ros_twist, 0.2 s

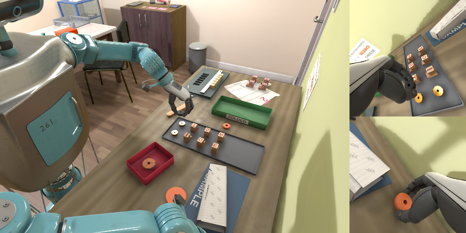R 721 -223 15, 0 0 -100, 100 8 0, 43, tips 15 18 124, 24 76 125, 6 76 125. L 517 240 101, 0 0 -100, -100 -1 0, 19, tips 15 -30 124, 23 -63 125, 7 -65 125. Base. Camera 679 -411 623, -21 75 -63, 97 25 -3

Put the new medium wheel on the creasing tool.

right_twist: {linear: {x: 0.000, y: 0.000, z: 0.091}, angular: {x: 0.00, y: 0.00, z: 0.00}}
right_gripper: {position: 0.028}
right_thumb: {thumb_x: 0.000, thumb_y: 0.000, thumb_z: 0.000}
right_index: {index_x: 0.000, index_y: 0.000, index_z: 0.000}
right_middle: {middle_x: 0.000, middle_y: 0.000, middle_z: 0.000}
left_twist: {linear: {x: 0.000, y: 0.000, z: 0.000}, angular: {x: 0.00, y: 0.00, z: 0.00}}
left_gripper: {position: 0.004}
left_thumb: {thumb_x: 0.000, thumb_y: 0.000, thumb_z: 0.000}
left_index: {index_x: 0.000, index_y: 0.000, index_z: 0.000}
left_middle: {middle_x: 0.000, middle_y: 0.000, middle_z: 0.000}
cmd_vel: {linear: {x: 0.000, y: 0.000}, angular: {z: 0.00}}
